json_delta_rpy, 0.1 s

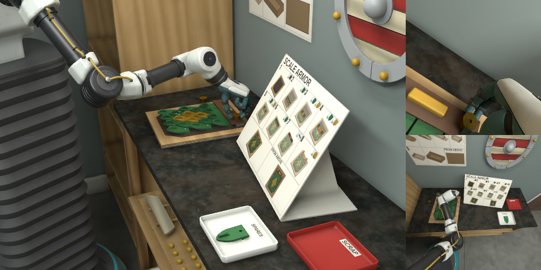R 467 -522 49, 0 -1 -100, 85 -52 0, 19, tips 14 29 124, 24 64 126, 6 62 125, -10 42 57, -22 41 52. Base. Camera -688 -1567 748, 62 65 -44, 71 -71 -4

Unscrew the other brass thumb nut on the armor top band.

{"arm": {"position": {"x": 0.4, "y": -0.1, "z": -0.1}, "rotation": {"roll": 0.4, "pitch": -0.3, "yaw": 8.0}, "grip": 0.05}}
